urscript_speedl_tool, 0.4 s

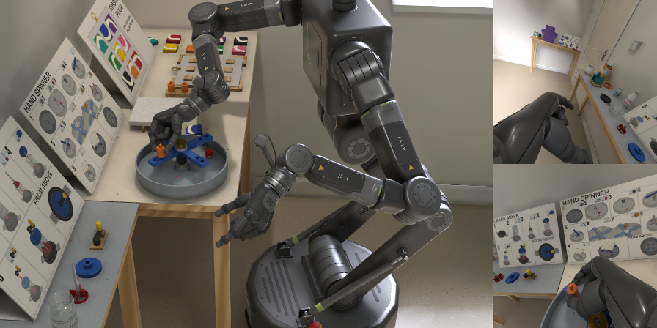R -226 1050 1579, -19 65 -74, -97 0 24, 8, tips 16 31 124, 16 62 125, 7 45 63, -10 43 56, -22 42 51. L -53 998 1189, -82 57 -5, -6 0 100, 60, tips 15 4 124, 15 -98 125, 6 -43 75, -10 -40 66, -21 -39 60. Base. Camera 1162, 0 57 82, 100 0 0

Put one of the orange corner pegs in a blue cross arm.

speedl(in_tool([-0.003, 0.001, 0.003, 0.00, 0.00, 0.00]), a=5) # right
rq_move(255) # right
set_thumb([-0.001, -0.020, 0.005]) # right
set_index([-0.002, 0.017, 0.006]) # right
set_middle([0.000, 0.000, 0.000]) # right
set_ring([0.000, 0.000, 0.000]) # right
set_little([0.000, 0.000, 0.000]) # right
speedl(in_tool([0.000, 0.000, 0.000, 0.00, 0.00, 0.00]), a=5) # left
rq_move(95) # left
set_thumb([0.000, 0.000, 0.000]) # left
set_index([0.000, 0.000, 0.000]) # left
set_middle([0.000, 0.000, 0.000]) # left
set_ring([0.000, 0.000, 0.000]) # left
set_little([0.000, 0.000, 0.000]) # left
set_base([0.000, 0.000, 0.000])
